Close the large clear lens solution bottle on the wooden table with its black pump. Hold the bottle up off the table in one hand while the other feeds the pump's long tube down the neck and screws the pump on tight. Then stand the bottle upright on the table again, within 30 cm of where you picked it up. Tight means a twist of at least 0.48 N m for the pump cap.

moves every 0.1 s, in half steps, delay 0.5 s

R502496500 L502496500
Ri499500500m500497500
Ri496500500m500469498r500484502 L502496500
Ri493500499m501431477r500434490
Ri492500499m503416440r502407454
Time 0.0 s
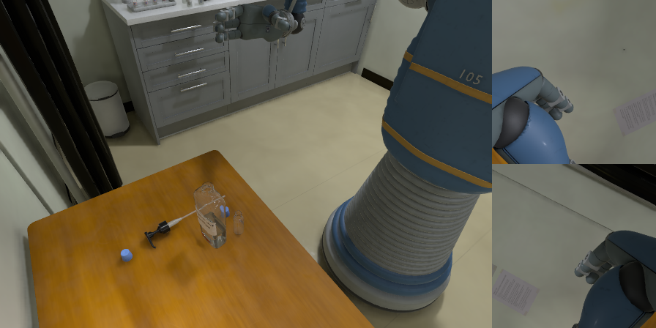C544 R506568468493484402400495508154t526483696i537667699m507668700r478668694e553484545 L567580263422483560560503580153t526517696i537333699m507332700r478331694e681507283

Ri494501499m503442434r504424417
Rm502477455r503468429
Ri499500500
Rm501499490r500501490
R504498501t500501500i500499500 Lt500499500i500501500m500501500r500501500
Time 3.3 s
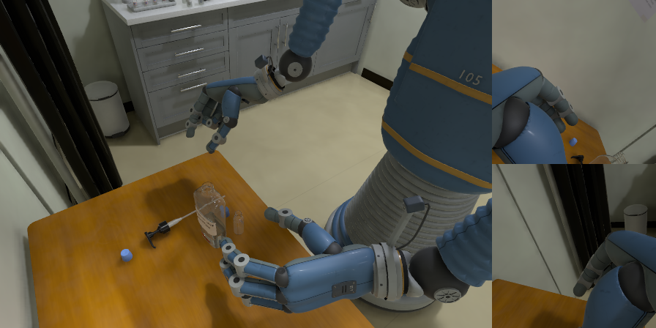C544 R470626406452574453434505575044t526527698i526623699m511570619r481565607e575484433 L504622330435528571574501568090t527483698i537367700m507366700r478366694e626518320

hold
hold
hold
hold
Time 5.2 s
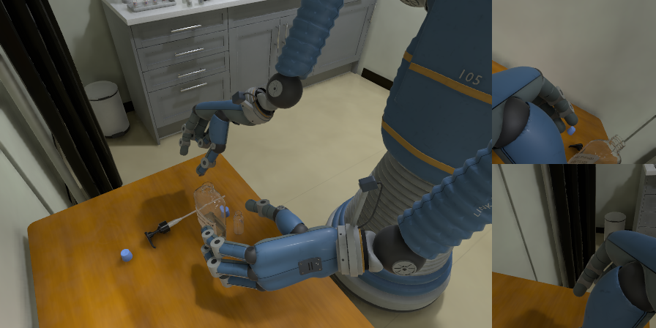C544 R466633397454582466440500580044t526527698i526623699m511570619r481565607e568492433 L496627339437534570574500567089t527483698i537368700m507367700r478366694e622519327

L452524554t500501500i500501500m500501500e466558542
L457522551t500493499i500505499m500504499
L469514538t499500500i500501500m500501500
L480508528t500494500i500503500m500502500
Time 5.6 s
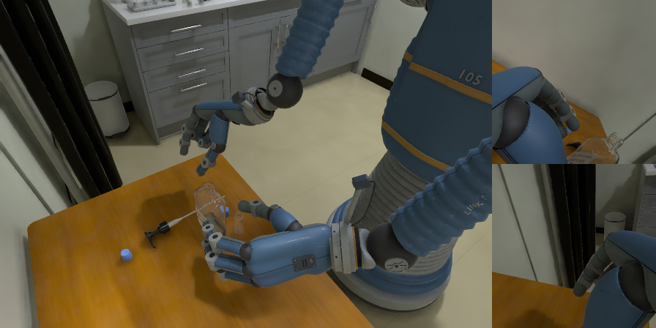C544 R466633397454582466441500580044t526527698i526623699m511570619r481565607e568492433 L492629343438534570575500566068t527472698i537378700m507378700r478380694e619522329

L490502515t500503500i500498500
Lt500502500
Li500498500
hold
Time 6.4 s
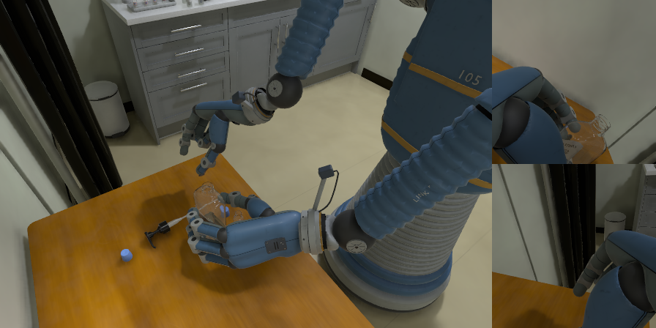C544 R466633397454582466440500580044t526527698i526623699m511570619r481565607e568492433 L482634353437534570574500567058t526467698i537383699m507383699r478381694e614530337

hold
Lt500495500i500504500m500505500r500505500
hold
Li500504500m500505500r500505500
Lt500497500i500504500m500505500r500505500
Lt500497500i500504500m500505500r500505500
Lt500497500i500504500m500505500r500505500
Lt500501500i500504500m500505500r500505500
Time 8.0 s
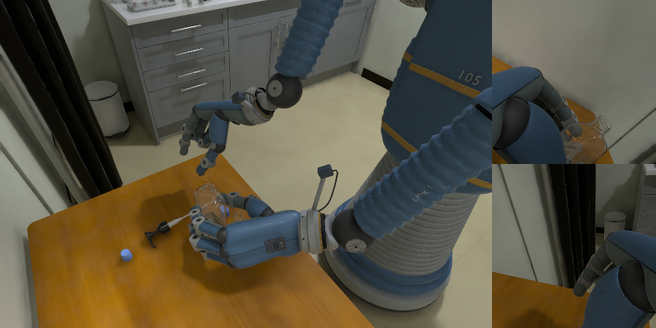C544 R466633397454582466441500580044t526527698i526623699m511570619r481565607e568492433 L482634353437534570574500567045t526464698i537393700m507392700r478396694e614529337

Lr500504499
L502496502
hold
hold
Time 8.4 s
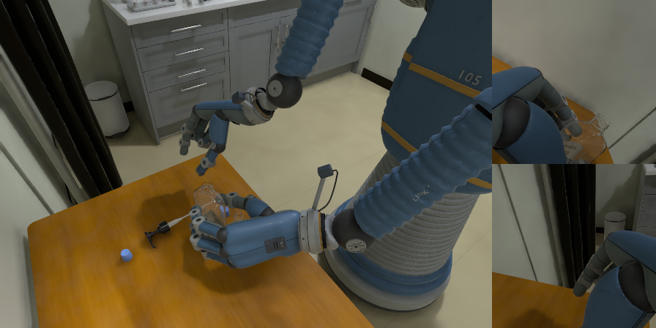C544 R466633397454582466441500580044t526527698i526623699m511570619r481565607e568492433 L482634353437534570574501567039t528459697i537393699m507395699r478397694e614530337

hold
L502496502
hold
L502494502
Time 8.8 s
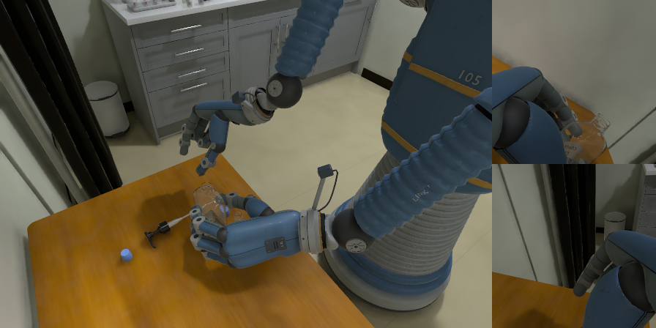C544 R466633397454582466440500580044t526527698i526623699m511570619r481565607e568492433 L482634353437534570574500567039t528460698i537394699m507395700r478398694e614530337

L502488502
R501498496 L504476501t499477494r501504499
R498500488 L504460499502500500500
R492508469 L511446489504500501500
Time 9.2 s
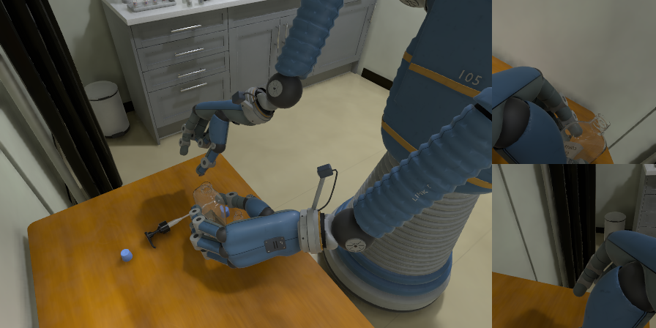C544 R466633397454582466440500580044t526527698i526623699m511570619r481565607e568492433 L482634353437534570574500567039t528460698i537394700m507395699r478398694e614530337

R485516446 L525440479506498501500
R477528418 L541444461510496501500
R468536393 L558452441516494502500e533472450
R462542374 L577466425522492503500e539484435
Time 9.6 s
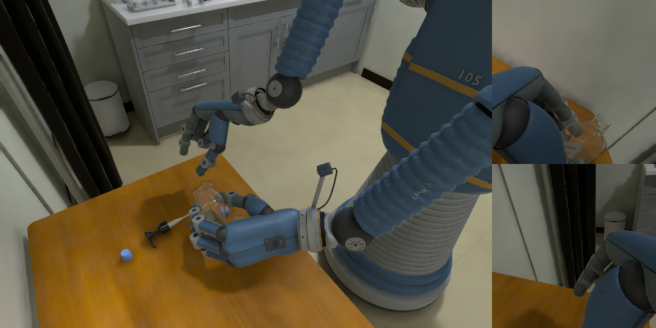C544 R465633396454582466440500580044t526527698i526623699m511570619r481565607e568492433 L482632354437534569574500567039t527460698i537394699m507395700r478398694e614528337

R458546363 L590476413526490503500
R459544367 L602484415528490504500
R465540382 L611486426528490504500
R472530406 L619488451530490504500
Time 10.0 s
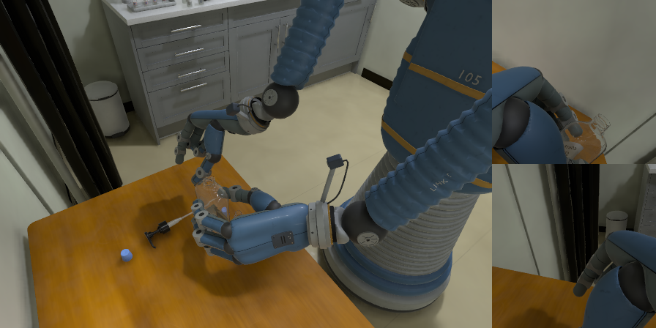C544 R462637386454582466441500581044t526527698i526623699m511570619r481565607e565500431 L486624349435531569572498569039t527460698i537394699m507395700r478398694e618520333

R481520433 L626488478530490504500
R487510458 L630488505530490504500e548494444
L634488526528490504500
L626488535526492503500
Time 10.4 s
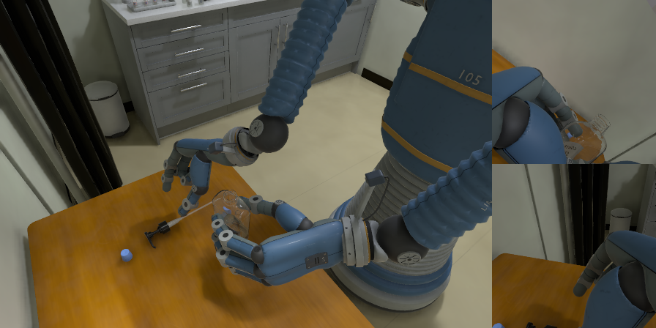C544 R455645366455583468441500581044t526527698i526623699m511570619r481565607e560519425 L500621336430522567567490573039t527460698i537394699m507395700r478398694e626515322

L612490537524494503500
L589490532520496503500
L565494525516498504500
L540494517512500504500
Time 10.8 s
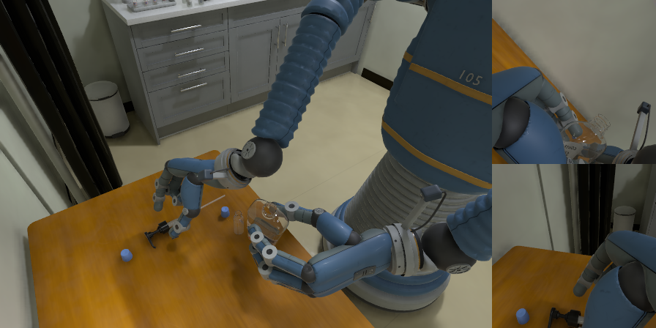C544 R453648357454583467441500581044t526527698i526623699m511570619r481565607e559530423 L519619333424512564561480576039t527460698i537394699m507395700r478397694e634512313

L521496511
hold
hold
hold
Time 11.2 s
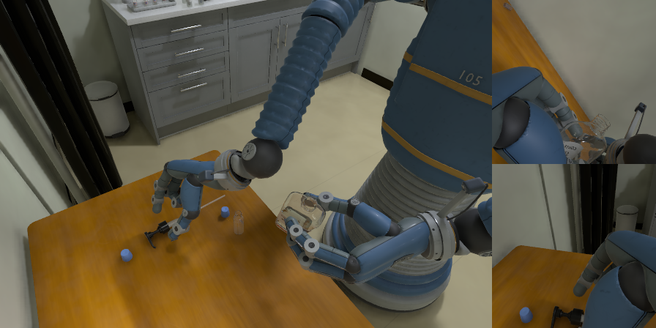C544 R452648356454582466440500580044t526527698i526623699m511570619r481565607e559530423 L534617337421505561558472577039t527460698i537394699m507395700r478398694e639510308

hold
hold
L501496504
L499498506
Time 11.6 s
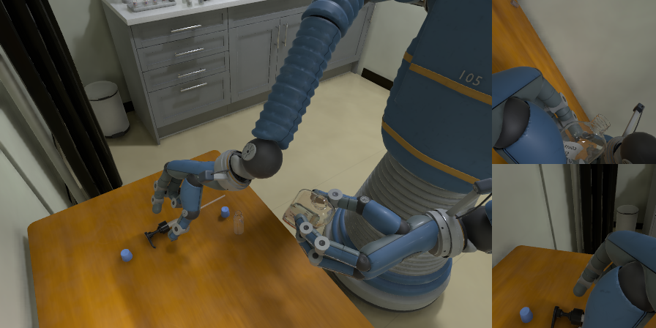C544 R452648356454582466440500580044t526527698i526623699m511570619r481565607e559530423 L536617338421502561558471576039t527460698i537394699m507395700r478398694e640512307

hold
hold
L501496506
hold
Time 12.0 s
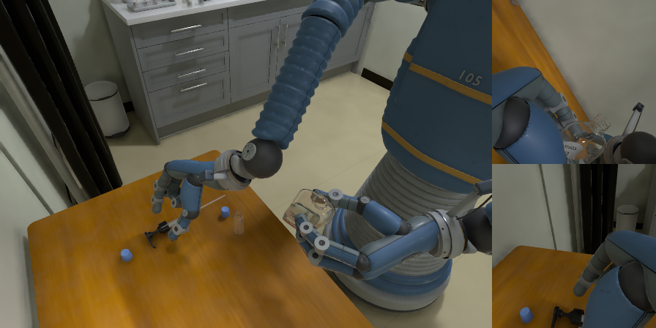C544 R452648356454582466440500580044t526527698i526623699m511570619r481565607e560530423 L536617338421502562559471576039t527460698i537394699m507395700r478398694e640512306

hold
hold
R499502506t500509500i500494500
R497508510i501489500 Lt498477494m501507497r500504499
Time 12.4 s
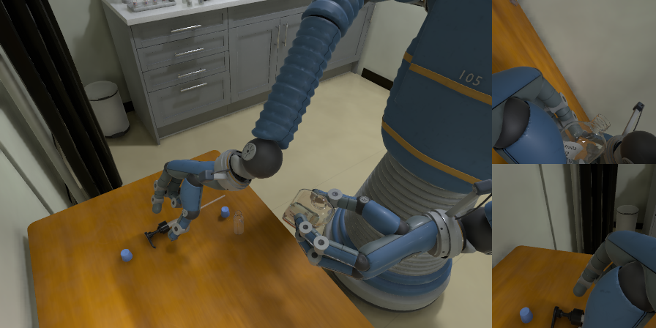C544 R452648356454582466441500580044t526527698i526623699m511570619r481565607e559530423 L536617339421502562559471576039t527460698i537394699m507395700r478397694e640512307

R489520519t500508500i501489500
R485532524t500506500i500497500
R482542528i500497500
R484550526500498500500t500505500i500496500m500500499r500500499
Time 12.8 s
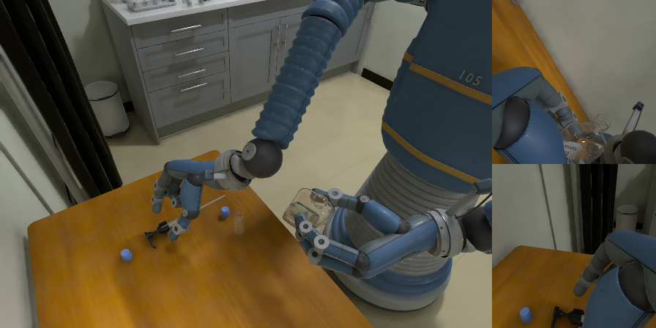C544 R452648356454582466441500580042t527529698i526622699m511570619r481565607e559530423 L536617339421502562558471576039t527460698i537394699m507395700r478398694e640512307

R489548521t500501500i500499500m500500501r500499500
R494542513t500504499i500497499m500500499r500500499
R499534508500500500500t501511498i501490498m500500496r500500495
R501526504t500501500i500499500m500500501r501500500
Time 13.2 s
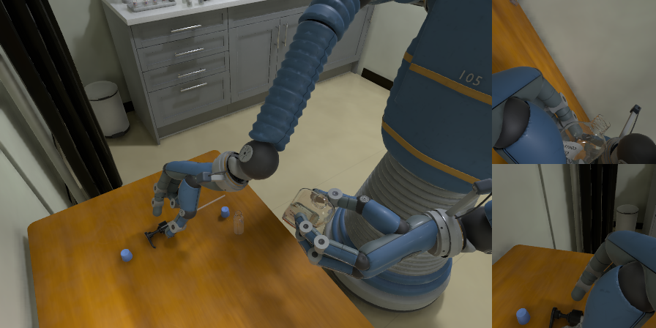C544 R450652359454582466441500580028t526538698i527613699m511570619r481565607e558533424 L536617339421502562558471576039t526460698i537394699m507395699r478397694e640512307

R501518504t500503500i500497500m500500499r500500498e501550494
R501510504t499492502i499505502m500501503r500500503
Rt499493501i499503501
Rt499492501
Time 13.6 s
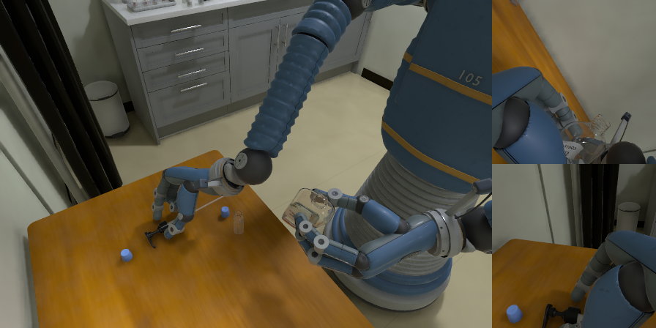C544 R448660361454582466440500580019t527544697i528608698m511570617r481565605e556539425 L536617339421502562558471576039t526460698i537394699m507395699r478397694e640512307

Rt499492501
Rt498493501i500501500
hold
Rt497494501
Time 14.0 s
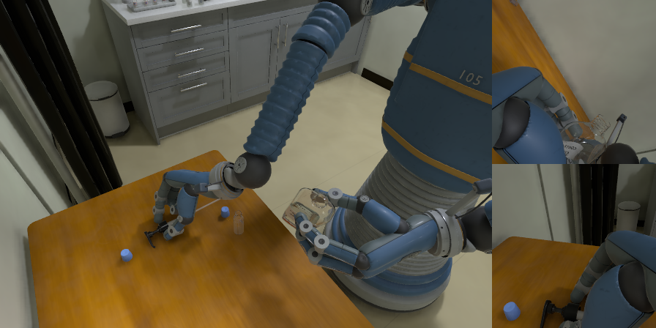C544 R448662362454582466440500580021t527544697i527610700m511570619r482565606e557541424 L536617339421502562559471576039t526460698i537394699m507395699r478397694e640512307

R506504501t497501500i500496500
R506500501t498504500
R506496501i500495500
Rt498504500i500495500
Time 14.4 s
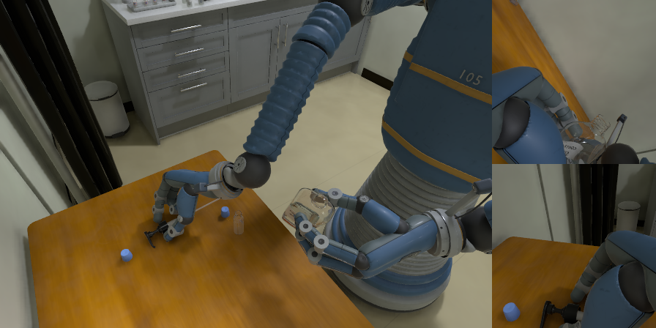C544 R448662362454582466440500580025t528540698i528611700m511570619r482565606e557541424 L536617339421502562559471576039t526460698i537394699m507395699r478397694e640512307

Rt498504500i500495500
R503496504t499504500i501495500
Rt499505500i501495500
Rt499505500i501495500 L500496502
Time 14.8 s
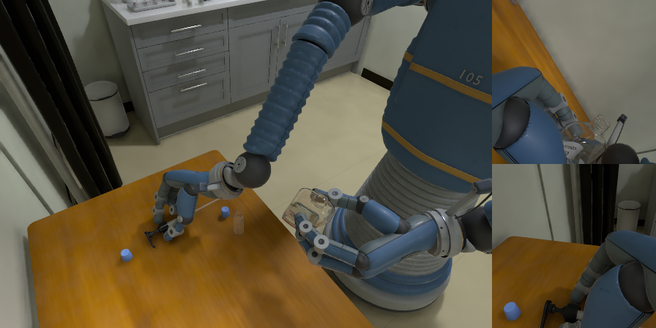C544 R448662361454582465440501580021t528542698i528607700m511570619r482565606e557541424 L536617339421502562558471576039t526460698i537394699m507395699r478397694e640512307

Rt499503499i500497499
Rt500509497i501491497m500499496r500500496
R502498502t500515496i502486496m500499495r500500495 L502496502
Rt500511497i501490497m500499495r500500495 Lt500477494
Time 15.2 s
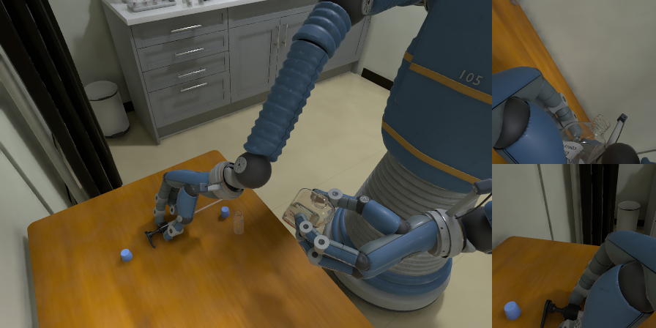C544 R448661361454582466440500580014t528546698i529601700m511570619r482565606e557540424 L536617339421502562559471576039t526460698i537394699m507395699r478397694e640512307

Rt500506499i501495499m500500495r500500495
Rt500509498i501493498m500500495r500500495
R502490502t500506499i501495499m500500495r500501496
R504480503m500500495r500501496
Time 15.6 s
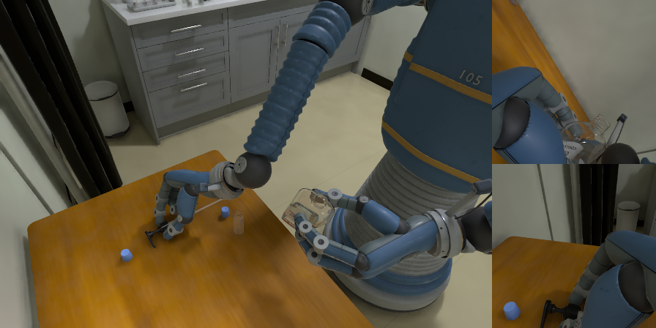C544 R448661361454582466440500580012t528547698i529600700m511570616r482565603e557540424 L536617339421502562559471576039t526460698i537394699m507395699r478397694e640512307

R504458503m500500495r500501496
R506436501498498502500m500500495r500501496
R515410496496496501500t501507498i501493498m500501496r500501497
R525392493492494503500t501509498i501491498m500501497r500502498
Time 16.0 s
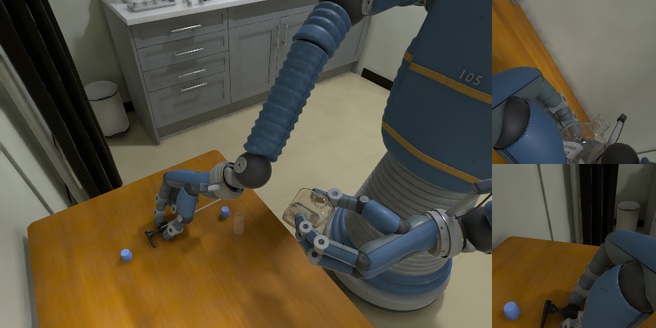C544 R448661361454582466440500580012t527547698i529600700m511570610r482565597e557540424 L536617339421502562559471576039t526460698i537394699m507395699r478397694e640512307

R540378485487488504500t501510497i501490497m500502498r500502498
R551368481483484506500t501512497i501489497
R564366476481482506500t501513496i502487496e529374524
R570364473479480507500t501515496i502486496e533378529
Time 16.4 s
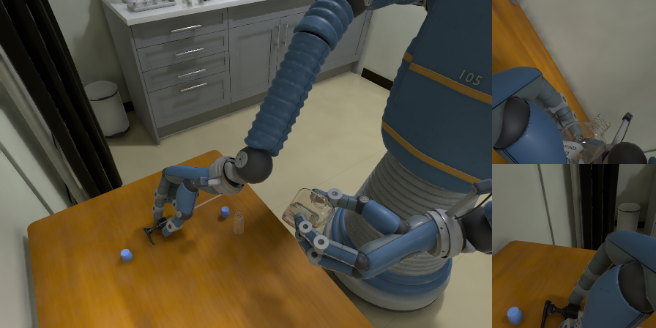C544 R449654361454581465440500580013t527547698i529600700m511570604r482567592e558533424 L536617339421502562559471576039t526460698i537394699m507395699r478397694e640512307

R575366470477478507500e534384535
R575368470475478507500e522394549
R575368468475476507500t502515497e519402555
R575366468475476509500e519408557
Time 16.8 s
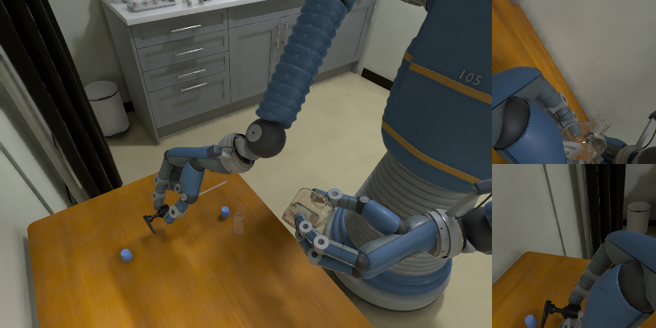C544 R455635358454576455434504575013t527548698i529600700m511572602r482569590e563512426 L536617339421502562559471575039t526460698i537394699m507395699r478397694e640512306

R575366468475476509500
R575366468473476508500
R575366468473476508500
R575366466473476508500
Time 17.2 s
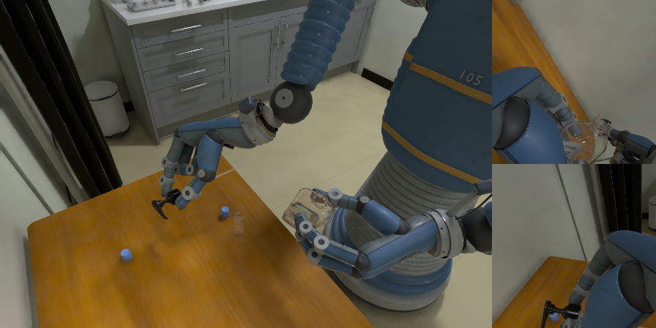C544 R466615352456568441426510566013t527548698i529600700m511572601r482569590e569492432 L536617339421502562559471575039t526460698i537394699m507395699r478397694e640512306

R573366467473476508500
R573366465473474508500
R571366465473474508500
R571366465473474508500
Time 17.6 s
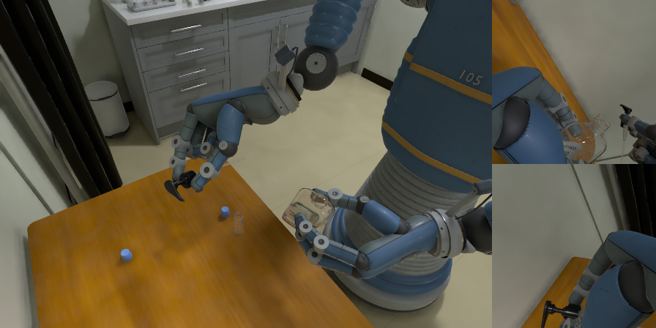C544 R478595346461557428418513555012t527548698i529600700m511572601r482569590e574478441 L536617339421502562559471575039t526460698i537394699m507395699r478397694e640512306

R573370465473474508500
R575378464472474510500
R580396460468472512500
R584420457466470512500
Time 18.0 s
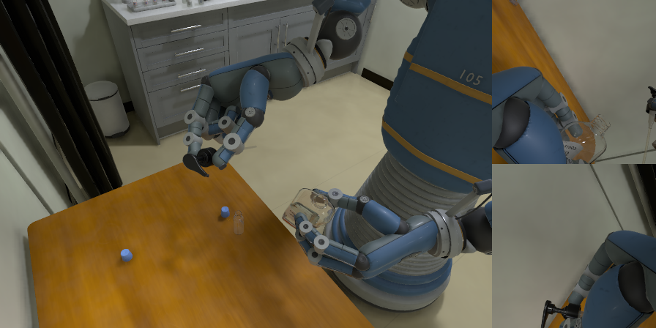C544 R489574340468545417411516543012t527548698i529600700m511572601r482569590e576467452 L536617339421502562559471576039t526460698i537394699m507395699r478397694e640512306

R589448451464468513500
R596472448462466513500
R602494445460464515500
R606506444456462514500t503515496
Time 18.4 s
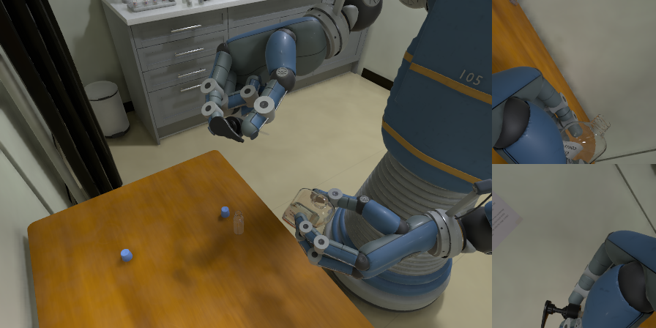C544 R501556334477532408406516529012t527548698i529600700m511572601r482569590e575462463 L536617339421502562559471576039t526460698i537394699m507395699r478397694e640512307

R606514444456462514500
R602516445458462515500
R591514450462466513500e436614449
R580512458466470510500
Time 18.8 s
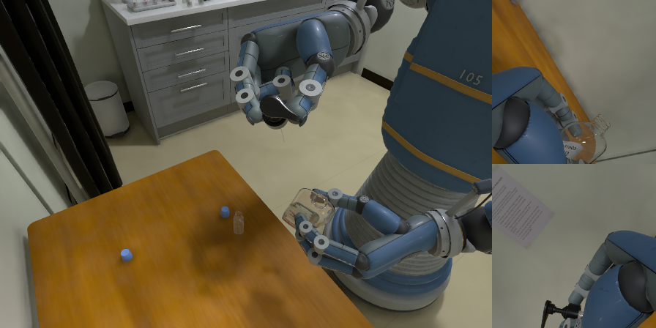C544 R515549326490515402401512512012t527548698i529600700m511572601r482569590e565468467 L536617339421502562558471576039t526460698i537394699m507395699r478397694e640512307

R561508470475478507500
R541506481481484504500
R523500491
hold
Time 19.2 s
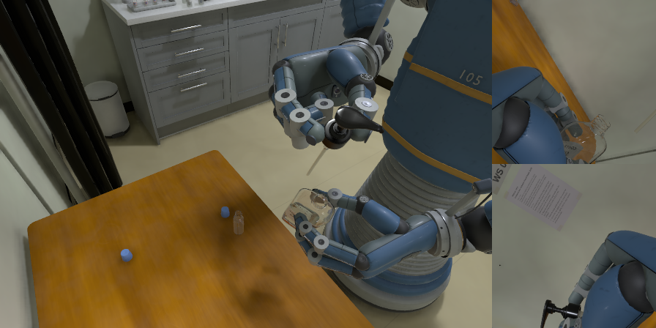C544 R531550316508494401400505491012t528548698i529600700m511572601r482569590e553484462 L536617339421502562558471576039t526460698i537394699m507395699r478397694e640512307

R506498501498498502500
Rt502510498i501491498m500500499
Rt501506499i500495499
hold
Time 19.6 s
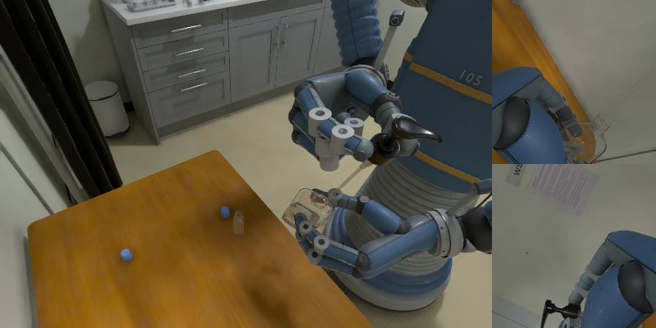C544 R540551312518484403402500481012t528548698i529600700m511572601r482569590e549493457 L536617339421502562558471576039t526460698i537394699m507395699r478397694e640512307

Ri501494498
Rt501506498
R499496504
R499496506
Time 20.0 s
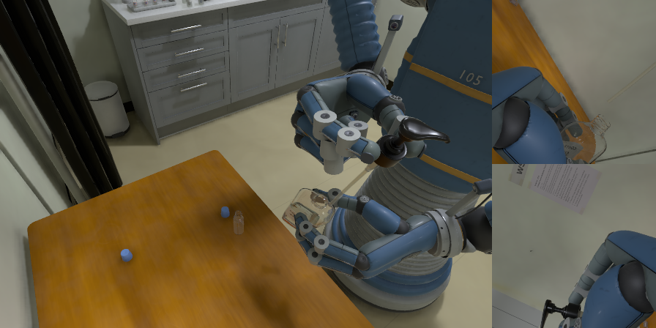C544 R541551312519483403402500481013t528548698i528600700m511572601r482569590e549494457 L536617339421502562559471576039t526460698i537394699m507395699r478397694e640512307

hold
hold
R499496504
hold
